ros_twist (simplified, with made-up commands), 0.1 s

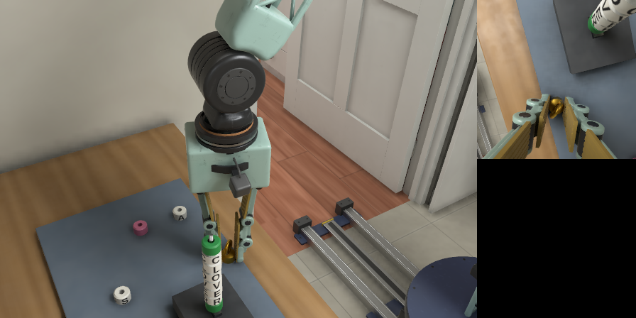R 809 -149 881, 0 0 -100, 92 -39 0, 23. Base. Camera 1093 364 1526, -40 -68 -61, -86 51 0

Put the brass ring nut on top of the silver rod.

twist: {linear: {x: 0.005, y: 0.009, z: 0.160}, angular: {x: 0.00, y: 0.00, z: 0.52}}
gripper: {position: 0.001}
cmd_vel: {linear: {x: 0.000, y: 0.000}, angular: {z: 0.00}}
